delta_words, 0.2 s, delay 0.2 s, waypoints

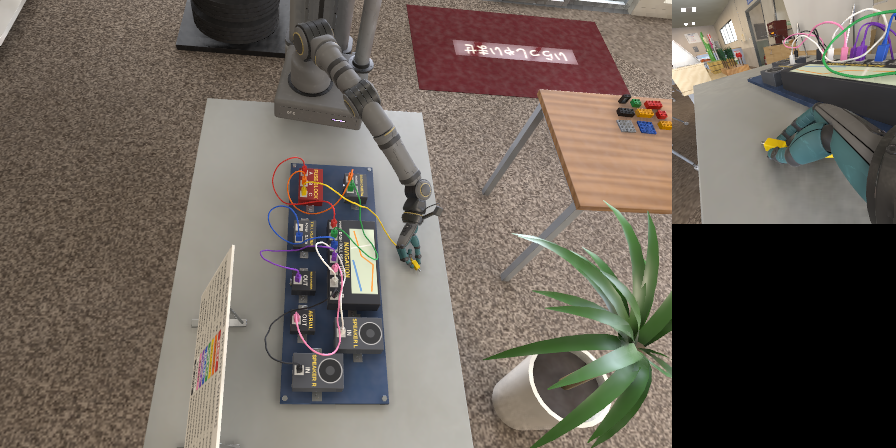R 360 1174 593, 44 59 -68, -84 0 -54, 4, tips 13 28 105, 13 52 106, 5 36 62. Base. Camera 1184, 9 85 52, 99 -11 0

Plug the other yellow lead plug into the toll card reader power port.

R away 1 tipaway 0 close 3t501517493i503484493m500500497 B500499499
